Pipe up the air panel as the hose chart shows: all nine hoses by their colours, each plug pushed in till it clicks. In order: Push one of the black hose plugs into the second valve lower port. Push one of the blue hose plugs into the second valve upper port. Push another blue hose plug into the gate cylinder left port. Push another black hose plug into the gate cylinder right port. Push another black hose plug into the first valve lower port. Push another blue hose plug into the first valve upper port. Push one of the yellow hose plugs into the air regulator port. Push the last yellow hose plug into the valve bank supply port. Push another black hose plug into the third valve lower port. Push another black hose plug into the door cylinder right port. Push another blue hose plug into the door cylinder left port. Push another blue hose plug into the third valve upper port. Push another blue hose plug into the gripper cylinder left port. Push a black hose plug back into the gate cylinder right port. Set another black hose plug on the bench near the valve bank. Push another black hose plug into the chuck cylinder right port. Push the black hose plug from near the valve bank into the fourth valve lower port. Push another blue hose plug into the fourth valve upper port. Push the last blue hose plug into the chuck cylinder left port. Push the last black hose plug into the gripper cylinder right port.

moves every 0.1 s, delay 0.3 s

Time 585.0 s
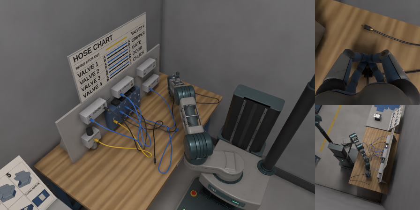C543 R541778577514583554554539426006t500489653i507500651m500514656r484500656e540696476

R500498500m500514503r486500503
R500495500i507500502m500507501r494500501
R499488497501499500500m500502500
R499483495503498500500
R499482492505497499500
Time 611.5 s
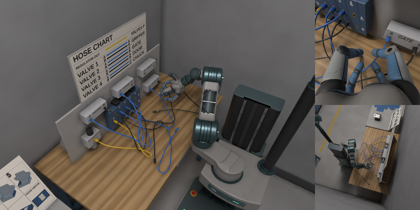C543 R521750547427566513559553561038t500471657i528500657m500529658r471500657e573672483

R521503536502518502500
R521504536502518501500
R521504536501518501500
R520504536501518501500
R520504536502518501500
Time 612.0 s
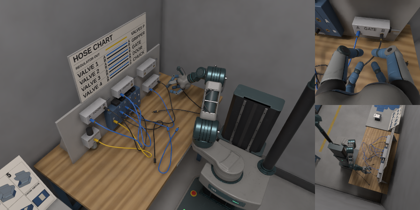C543 R531751564432564536573554542038t500471657i528500657m500529658r471500657e577674485

R519506535502518501500
R517512534501518501500
R514520533501518501500
R511526532501518500500
R509528530501517499500
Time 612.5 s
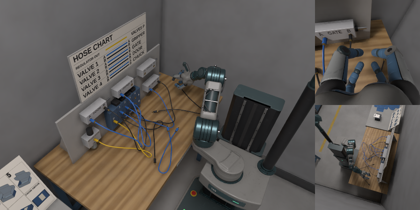C543 R544755586448562558582556514038t500471657i528500657m500529658r471500657e577679490

R507524524501514499500
R504518517500511500500
R502510508500506500500
R500504503
R500500500501501499500
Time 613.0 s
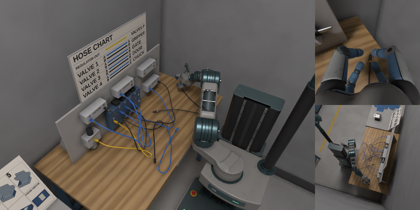C543 R549768601465562570582556492038t500471657i528500657m500529658r471500657e573688496

hold
hold
R500500500
R499501501
R497507505
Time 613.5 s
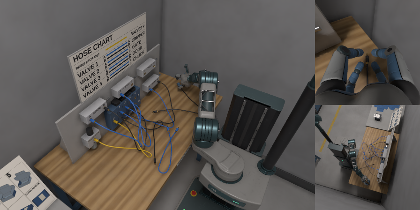C543 R550769602467561572583556490038t500471657i528500657m500529658r471500657e572689496

R495514509500499500500
R494519511
R495520510500499500500
R496517506
R499512502
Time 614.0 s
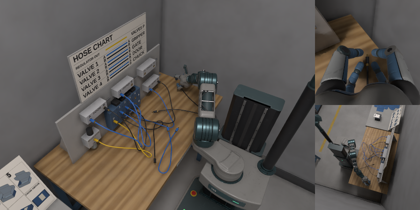C543 R548774605467562571583555491038t500471657i528500657m500529658r471500657e571694500

R500508500
R500507499
R500507499r499500501
Rm500503501
Rr496500502
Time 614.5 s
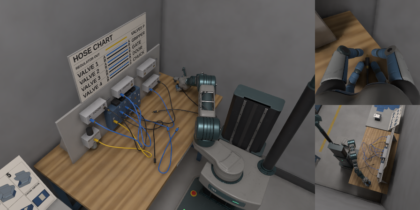C543 R547779607466561572583556492035t500471657i528500657m500526657r474500656e572699502

R500506499t500506500i495500500m500497501r502500502
Rt500504499i497500499m500499500r500500501
R500507500t500509496i487500495m500489496r510500496
R500506500t500515492i476500488m500478489r521500489
R500506500t500522488i467500480m500469481r531500481
Rm500470481r530500481
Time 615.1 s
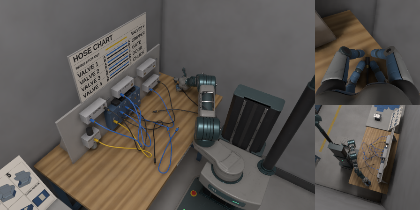C543 R547780607466561571583556492022t500479655i520500655m500520655r480500655e572699502

Rt500510495i485500490m500470481
hold
R500503499r529500481
R500500499
R500496499
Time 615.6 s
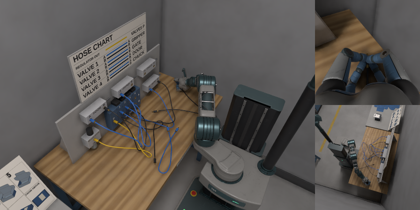C543 R547780607466561571583556492010t500489651i506500648m500518654r482500654e572700502

R500487500
R500478500
R500477500
R499481500
R499489500
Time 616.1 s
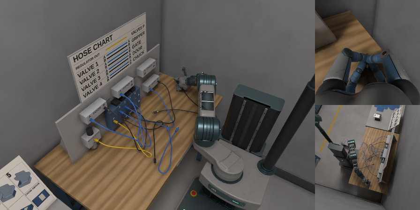C543 R547774607466561571583556491010t500489651i506500648m500518655r482500654e571696501

R500495500
hold
hold
hold
hold
hold
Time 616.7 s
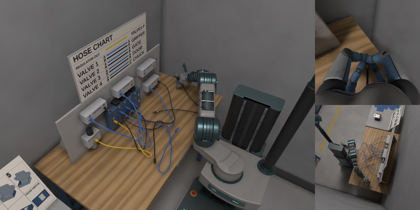C543 R547770607466561571583555491010t500489651i506500648m500518655r482500654e571693500

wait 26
R499493495500498500500
R498485490500495500500
R496474482500491501500
R495465476500489501500m500471480
R493459471501487501500
R490458470501486500500
R485459472499486500500
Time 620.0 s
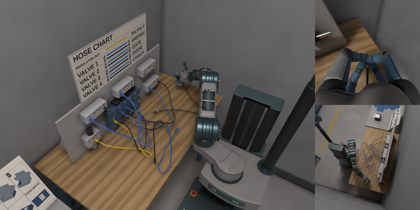C543 R545760599458561567583556501010t500489651i506500648m500518655r482500654e573685495

R480460473499488500500
R475462474499489499500
R469464475498490499500
R467465476498491499500
R467465476498491499500
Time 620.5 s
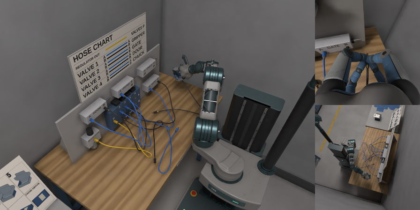C543 R536738584445561557581555520010t500489651i506500648m500518654r482500654e573673484

R467465476498491499500
R468467478499492499500
R470475486499493499500
R473485494499495499500t500511493i484500489m500472481r529500481
R480495502t500511494m500472482
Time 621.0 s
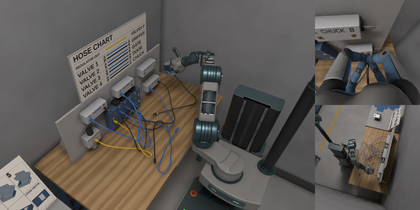C543 R517719570437564545578554532007t500489651i506500648m500515653r485500653e567665476

R486501504
R492502503m500472481r528500481
hold
R500499501
hold
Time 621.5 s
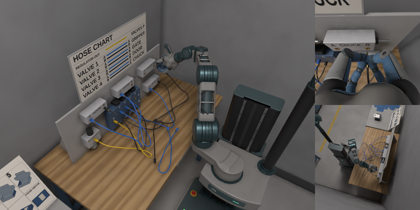C543 R508717571437565542577554533007t500489651i506500648m500515654r484500654e563667478

hold
hold
hold
hold
hold
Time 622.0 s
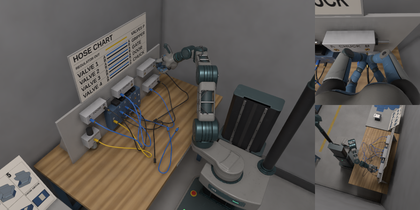C543 R508717571436564542577554533007t500489651i506500648m500515654r484500654e564667478

hold
hold
hold
hold
hold
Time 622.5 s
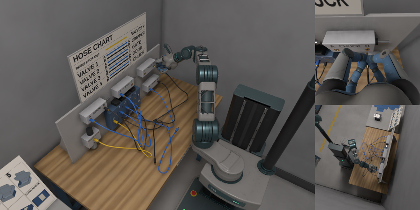C543 R508717571436564542577554533007t500489651i506500648m500515654r484500654e564667478

hold
hold
hold
hold
hold
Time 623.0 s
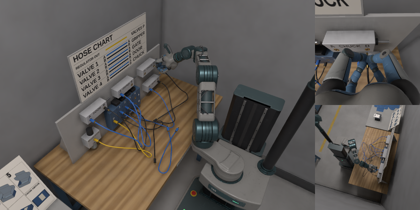C543 R508717571436564542577554533007t500489651i506500648m500515654r484500654e564667478

hold
hold
hold
hold
hold
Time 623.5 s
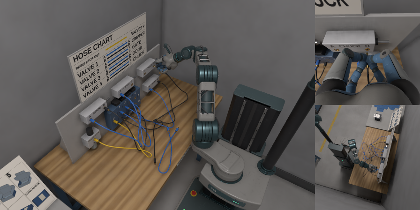C543 R508717571436564542577554533007t500489651i506500648m500515654r484500654e564667478

hold
hold
hold
hold
hold
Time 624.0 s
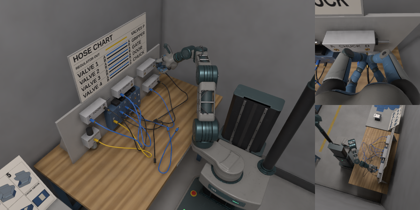C543 R508717571436564542577554533007t500489651i506500648m500515654r484500654e564667478

hold
hold
hold
hold
hold
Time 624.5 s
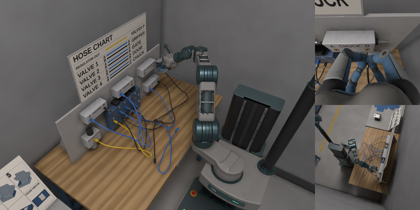C543 R508717571436564542577554533007t500489651i506500648m500515654r484500654e564667478

hold
hold
hold
hold
hold
hold
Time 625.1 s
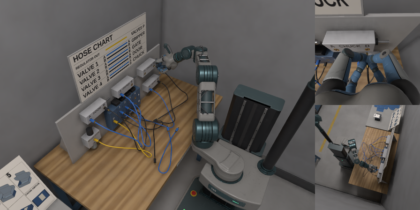C543 R508717571436564542577554533007t500489651i506500648m500515654r484500654e564667478

hold
hold
hold
hold
hold
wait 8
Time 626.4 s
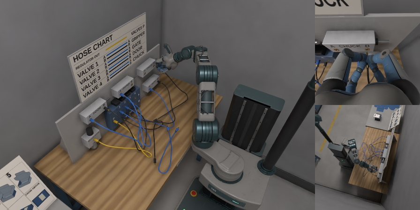C543 R508717571436564542577554533007t500489651i506500648m500515654r484500654e564667478

hold
hold
hold
hold
hold
hold
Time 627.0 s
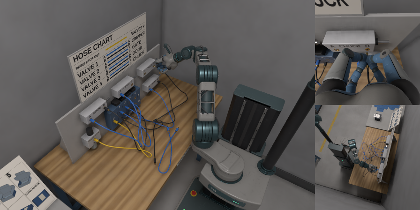C543 R508717571436564542577554533007t500489651i506500648m500515654r485500654e564667478

hold
hold
hold
hold
hold
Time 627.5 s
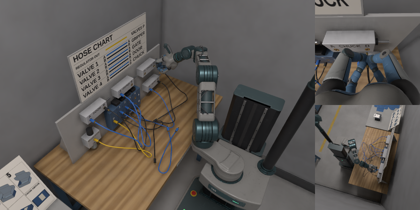C543 R508717571436564542577554533006t500489651i506500648m500514654r485500654e564667478

hold
hold
hold
hold
Rm500474482
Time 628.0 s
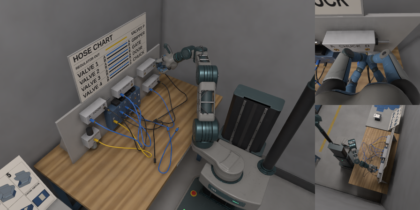C543 R508717571436564542577554533005t500489651i506500648m500513653r484500654e564667478

hold
hold
hold
hold
Rm500475482
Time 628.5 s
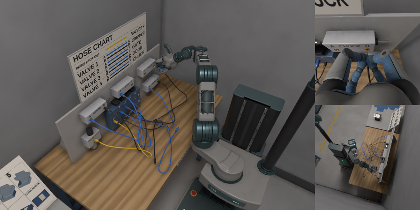C543 R508717571436564542577554533005t500489651i506500648m500513653r484500654e564667478

hold
hold
hold
hold
hold
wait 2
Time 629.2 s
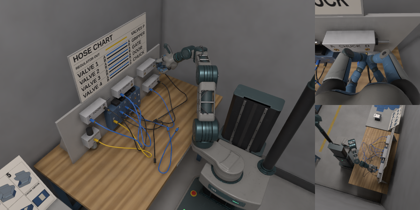C543 R508717571436564542577554533005t500489651i506500648m500513653r484500654e564667478

hold
hold
hold
hold
hold
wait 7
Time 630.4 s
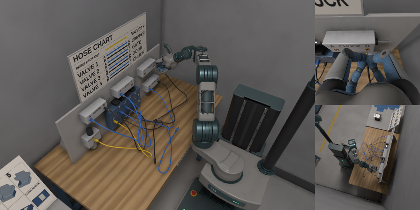C543 R508717571436564542577554533005t500489651i506500648m500513653r484500654e564667478

hold
hold
hold
hold
hold
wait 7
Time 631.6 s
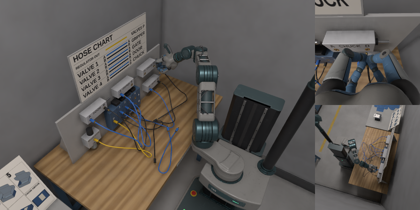C543 R508717571436564542577554533005t500489651i506500648m500513654r484500654e564667478

hold
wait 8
Rm500474481
hold
hold
hold
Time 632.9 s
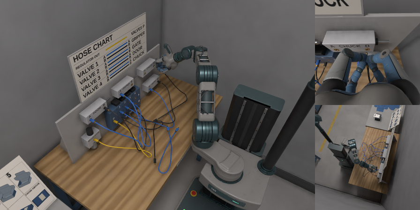C543 R508717571436564542577554533006t500489651i506500648m500514654r484500655e564667478

R507500495500497500500
R514502491500494500500
R521505486500490500500
R522510481500487500500
R519518479500485500500
R514526479499484500500
R510530479499484500500
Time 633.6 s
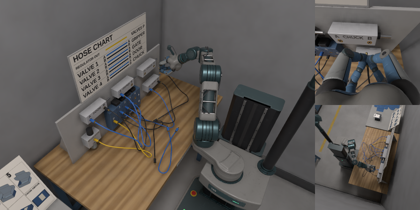C543 R517720564431564532571554546006t500489651i506500648m500514654r484500655e570666479

R507531479499484500500
R498529480500484498500
R488528481500485496500
R481528482499485494500
R479528483499485494500
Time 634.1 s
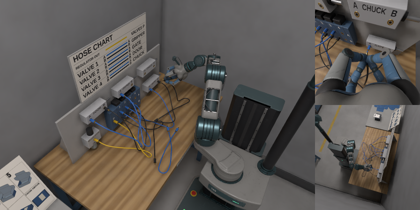C543 R520734554425565513557553562006t500489651i506500648m500514654r484500655e575671486

R479527484500486494500
R478527483500487494500
R478527484500489493500
R480529488501491491500
R480530490502493490500
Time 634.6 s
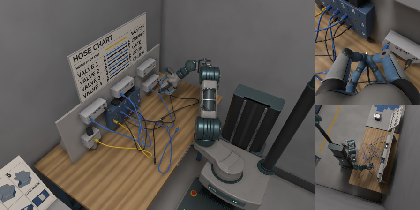C543 R509749544432573493544548576006t500489651i506500648m500514654r484500655e568678491

R481529492502495490500
R487525495502498491500
R492520497502501492500
R496517498502502493500
R497515499502502493500
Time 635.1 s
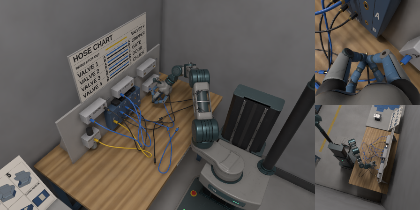C543 R499765539446583488542540582006t500489651i506500648m500514654r484500655e556682491

R498511500501502495500t500512493i483500488m500472480r530500479
R499506499i484500489m500472481r530500480
Rt500506497i492500495m500481488r521500487
R500501500t500493503i509500504m500499498r503500497
Rt500484506i521500508m500513503r489500502
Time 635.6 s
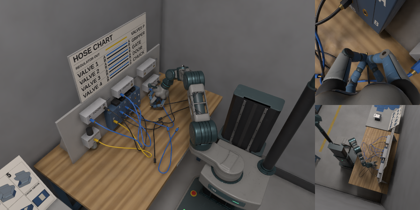C543 R498772538453588491548534581006t500489651i506500649m500514654r484500655e551683488

Rt500484505i521500508m500515503r487500503
Rm500516504r487500504
Rm500512502r494500502
R500500500500500499500
hold
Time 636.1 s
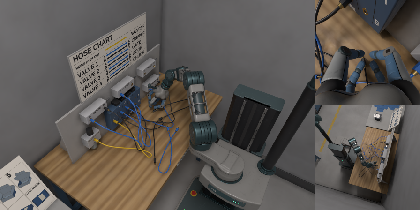C543 R498772538453588491548534581036t500472657i526500657m500527657r473500657e551683488

R500498500500500500500
R500496501m500500501
R502490501m500498500
R503484501500498500500m500497500
R505480501500497500500m500497500
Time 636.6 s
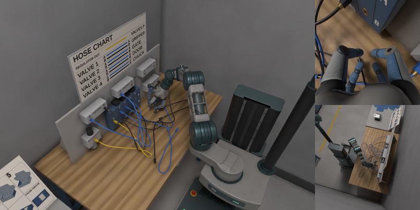C543 R498771538454588491548533581043t500471657i528500657m500534658r471500658e551682488

R506482501500496500500m500497500
R505489501m500497499
hold
hold
hold
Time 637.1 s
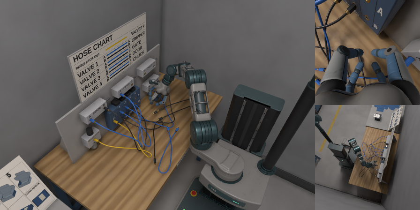C543 R501763539455588490545533583039t500471657i528500657m500529658r471500658e553680488

hold
R502503496500498500500
R504506492500495500500
R507510487500492499500
R509513484500490499500
R508512485500491499500
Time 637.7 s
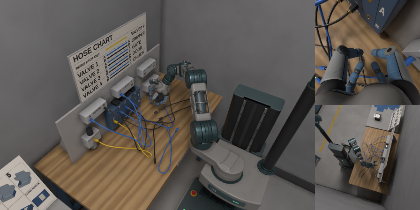C543 R501764537455588488542533585038t500471657i528500657m500529657r471500658e553680488

R506508490500494499500
R503504495
R501502498500499500500
R500500499
hold
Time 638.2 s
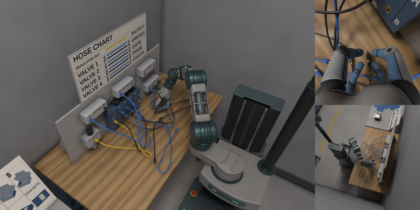C543 R505770531458589483531532589038t500471657i528500657m500529657r471500658e553680486

hold
hold
R500507502499498503500
R500514503497496505500
R500518504497496506500
R500519504497496507500
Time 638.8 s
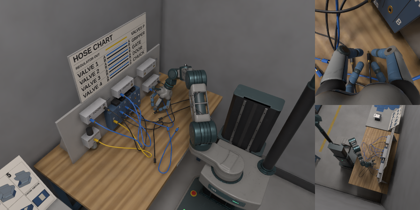C543 R505770531457588482529533590038t500471657i528500657m500529657r471500658e554681487

R501516502
R502511502
R501505500
Rt500505500i494500500m500495500r506500500
R501502500t500504500i497500499m500497499r504500499
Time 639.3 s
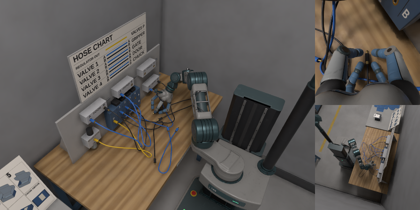C543 R505779533451584476521539590038t500471657i528500657m500529657r471500658e557689495

Rt500508497i486500495m500487495r514500495
R500502499t500516492i476500487m500476488r525500487
Rt500503501i498500501m500499501r502500501
R499501500t500505504i498500505m500509504r492500504
Rt500501504i505500506m500507503r494500503
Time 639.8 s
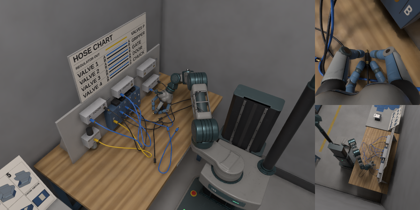C543 R505780533451584476521539590016t500481654i515500653m500517653r484500654e557690495

R500500500t500505497i493500497m500489496r511500496
Rt500514490i477500485m500471486r529500485
Rt500520486i468500476m500462477r538500476
Rt500517489i472500480
Ri474500481
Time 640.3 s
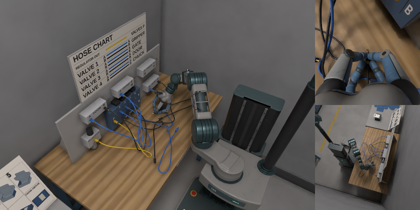C543 R505780533451584476522539590009t500489654i509500653m500517655r484500655e557690496

hold
hold
hold
hold
hold
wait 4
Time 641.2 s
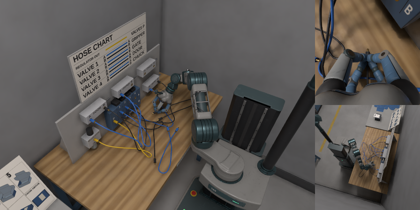C543 R505780533451584476522539590006t500490653i507500653m500515655r486500656e557690496

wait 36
R500497500
R500493500499500501500
R501488501498500505500
R502483502496500508500r533500476
R504481502494500511500
R504481502493499513500
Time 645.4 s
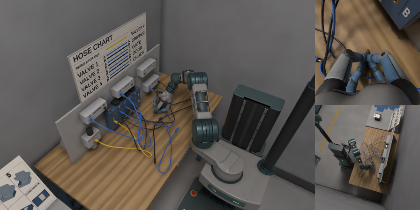C543 R505777533449582475521540589006t500490653i507500653m500515655r486500656e559690496

R503484501494499512500
R503489500496500509500
R501494499498500505500
hold
hold
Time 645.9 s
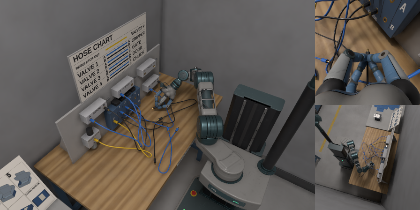C543 R506768533435568467512552585006t500490653i507500653m500515655r486500656e568694504

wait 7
R500500500
hold
hold
hold
hold
hold
